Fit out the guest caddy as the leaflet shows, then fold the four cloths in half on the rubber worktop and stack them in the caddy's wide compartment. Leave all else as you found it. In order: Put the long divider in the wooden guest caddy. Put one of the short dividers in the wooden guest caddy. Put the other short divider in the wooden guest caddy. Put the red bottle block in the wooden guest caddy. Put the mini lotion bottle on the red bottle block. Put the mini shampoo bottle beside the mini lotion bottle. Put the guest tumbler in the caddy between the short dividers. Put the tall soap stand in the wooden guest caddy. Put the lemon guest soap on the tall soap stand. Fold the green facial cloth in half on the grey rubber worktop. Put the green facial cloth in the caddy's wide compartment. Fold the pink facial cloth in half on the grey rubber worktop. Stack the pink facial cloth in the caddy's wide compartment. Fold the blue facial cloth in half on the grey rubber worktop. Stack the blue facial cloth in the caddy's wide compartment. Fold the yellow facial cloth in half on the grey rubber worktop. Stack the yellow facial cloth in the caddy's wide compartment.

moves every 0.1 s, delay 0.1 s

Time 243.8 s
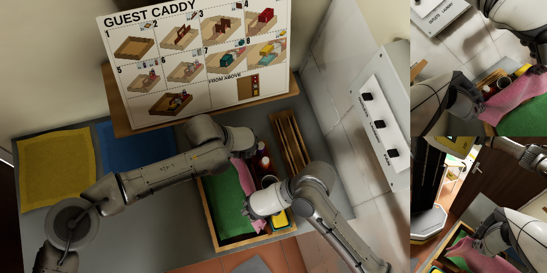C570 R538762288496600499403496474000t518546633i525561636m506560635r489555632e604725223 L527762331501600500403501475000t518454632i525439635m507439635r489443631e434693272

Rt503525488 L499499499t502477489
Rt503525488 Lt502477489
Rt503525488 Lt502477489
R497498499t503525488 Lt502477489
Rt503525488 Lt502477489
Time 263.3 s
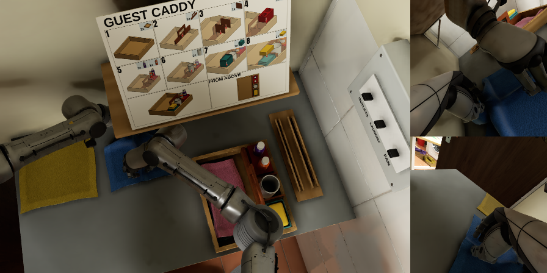C570 R450801328497600499403496475019t516533634i525568635m506568635r489569631e534746274 L441794361501600504403502475000t518453631i526436636m506437635r489442632e368707291

R501509499 Lt502480490
R501506499 Lt502480490
Lt502480490
Ri500500501 Lt502480490
Rt500499501 Lt502480490
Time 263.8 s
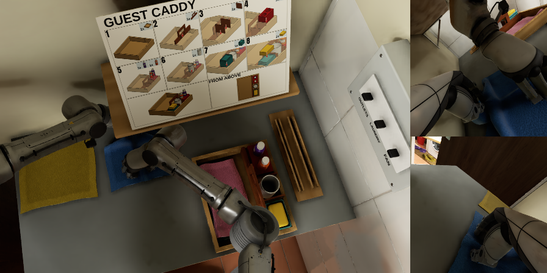C570 R450805329497600499403497475031t515527634i525575635m506575635r489576632e533748274 L441794361501600505403502475000t518453631i526436636m506437635r489442632e368707291

Lt502480490
Ri500499500r500499500 Lt502480490
Rt500501500i500498500r500497500 Lt502480490
Rt501508499i500494499m500498500r500494500 Lt502480490
Rt501515496i499491498m500496499r500494500 Lt502480490
Rt501516496i499491498m500495499 Lt502480490
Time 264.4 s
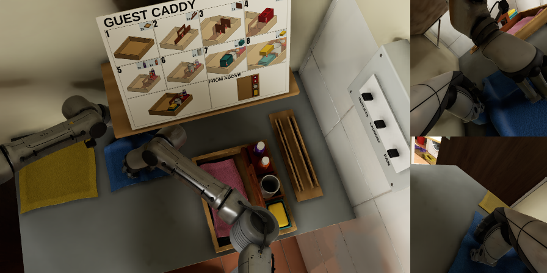C570 R450805329497600500403497475028t515528634i525572635m506574635r489571632e533748274 L441794361501600505403502475000t518453631i526436636m506437635r489442632e368707291

Rt502520494i499490497m500494498r500497500 Lt502480490
Rt500511497i500494498m500496499r500498500 Lt502480490
Rt499506499m500496500r500497500 Lt502480490
Rt499505499i500495499m500497500 Lt502480490
Rt499506498i499494499m500496500r500497500 Lt502480490
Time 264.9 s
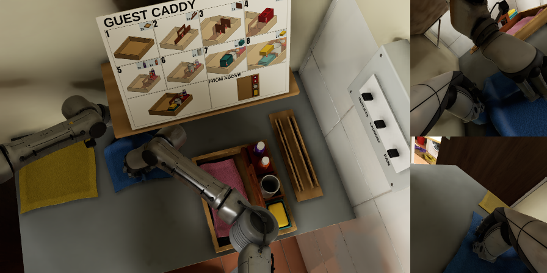C570 R450805329497600499403496475005t518544631i524564633m506568634r489566632e533748274 L441794361501600505403502475000t518453631i526436636m506437635r489442632e368707291

R501500498t500510496i499491498m500495499 Lt502480490
Rt500511496m500495499r500497500 Lt502480490
Rt501516494i499488496m500494498 Lt502480490
Rt501517493i499487495r500498500 Lt502480490
Rt501518492i498486495m500495498r500498500 Lt502480490
Rt501518492m500494498r500498500 Lt502480490
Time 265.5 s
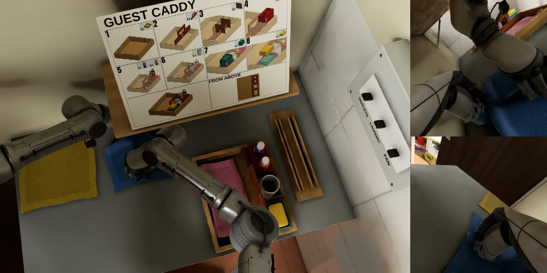C570 R450805329496600499403496475001t518545631i524563634m506563633r489561632e533748274 L441794361501600505403502475000t518453631i526436636m506437635r489442632e368707291

Rt501518492 Lt502480490
Rt501519492i498485495r500498500 Lt502480490
Rt501519491 Lt502480490
Rt501520491m500494498 Lt502480490
Rt502520491i498484494r500498500 Lt502480490
Rt502520491 Lt502480490
Rt502521491m499493498 Lt502480490
R501499498t502521491 Lt502480490
R501497498t502521491i497484494 Lt502480490
R502494498t502522490m500493497r500499500 Lt502480490
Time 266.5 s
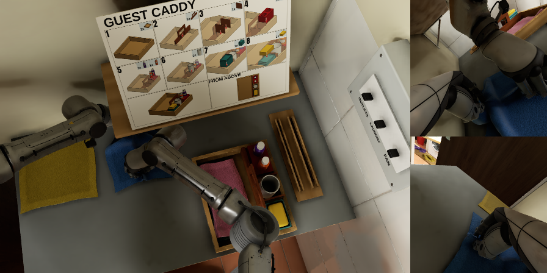C570 R450805329496600499403496475000t518546632i525562635m506562634r489558632e533748274 L441794361501600505403502475000t518453631i526436636m506437635r489442632e368707291

R502490496t502522490i497483493 Lt502480490
R502488495t502522490m500493497 Lt502480490
R503487493t502522490i498482493r500499500 L501498498t502480490
R503486490t502522490 L501498496t502480490
R504486486t502522490 L502497494t502480490
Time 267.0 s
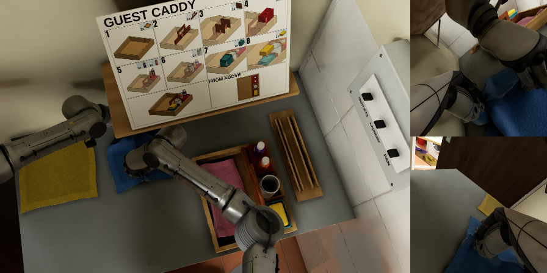C570 R450799326497600500403497475000t518545632i525562636m506561635r489557632e537747274 L441794360501600505403502475000t518453631i526436636m506437635r489442632e368707291

R505486483t502523490 L503496491t502480490
R505486480t502523490r500499500 L503495489499500500500t502480490
R506487479t502523490m500492497 L503494487t502480490e499492500
R506487478499500500500t502523489e515498497 L504492485t502480490
R506486477t502523489i497481492e515496497 L505490482t502480490
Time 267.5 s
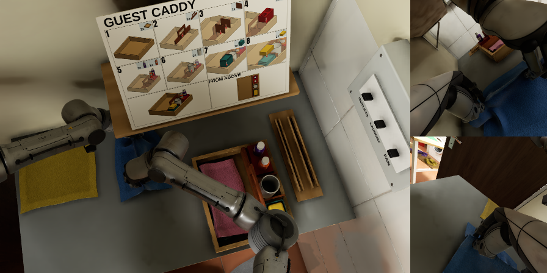C570 R453792317497600500403497475000t518546632i525562636m506561635r489556632e544747272 L442792355501600504403502475000t518453631i526436636m506437635r489442632e366703290

R506486476t502523489r500499499 L506488478499500500500t502480490
R505487475t502523489 L506487474t502480490
R506486475t502523489 L506485473t502480490
R506486475t502523489 L506484474499500500500t502480490
R506486476t502523489 L506484475t502480490
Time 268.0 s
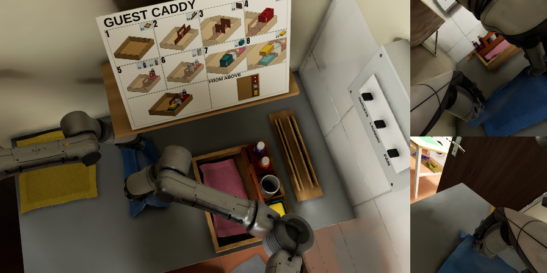C570 R456784303497600499403497475000t518546632i525562636m507561635r489556631e555747268 L445784342501600503403502474000t518453631i526436636m506437635r489442632e362690287

R505485477t502523489 L505484476t502480490
R504483477t502523489 L505484477499500499500t502480490e498484496
R504482478t502523489 L504484478t502480490
R505482479t502523489 L504482479499500500500t502480490
R504484482t502523489 L504484482t502480490
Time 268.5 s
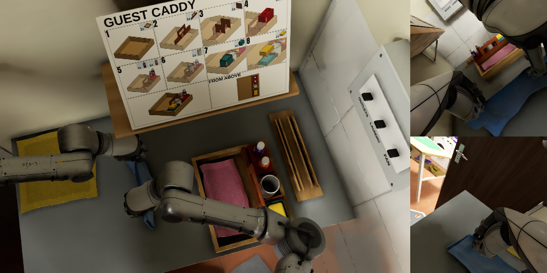C570 R458775291497600499403497475000t518546632i525562636m507561635r489556631e561745267 L447775330502600501403502474000t518453631i526436636m506437635r489442632e359679283

R503488486t502523489 L503488486499500500500t502480490
R501493492t502523489 L502493492t502480490
R500497497t502523489 L501497496t502480490
R500499499500499500500t502523489 Lt502480490
Rt502523489 Lt502480490
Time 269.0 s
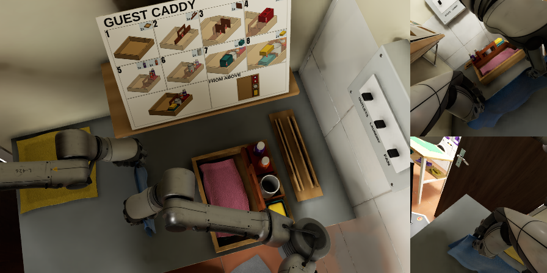C570 R458772287497600499403496475000t518546632i525562636m507561635r489556631e562743267 L448772327502600500403502474000t518453631i526436636m506437635r489442632e357677282

Rt502523489 Lt502480490
Rt502523489 Lt502480490
Rt502523489 Lt502480490
Rt502523489 Lt502480490
Rt502523489 Lt502480490
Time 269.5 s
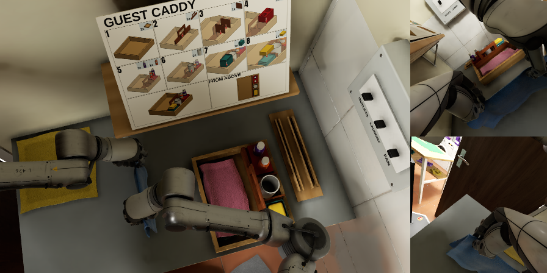C570 R458772287497600499403496474000t518546632i525562636m507561635r489556631e562743267 L448772327502600500403502474000t518453631i526436636m506437635r489442632e357677282

Rt502523489 Lt502480490
Rt502523489 Lt502480490
Rt502523489 Lt502480490
Rt502523489 Lt502480490
Rt502523489 Lt502480490
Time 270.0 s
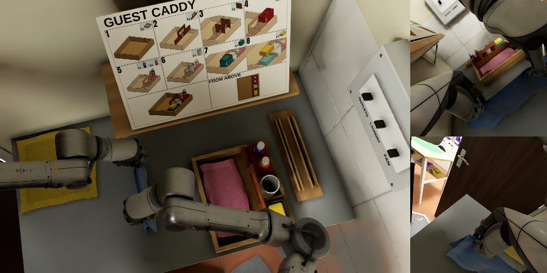C570 R458772287497600499403496474000t518546632i525562636m507561635r489556631e562743267 L448772327502600500403502474000t518453631i526436636m506437635r489442632e357677282

Rt502523489 Lt502480490
Rt502523489 Lt502480490
Rt502523489 Lt502480490
Rt502523489 Lt502480490
Rt502523489 Lt502480490
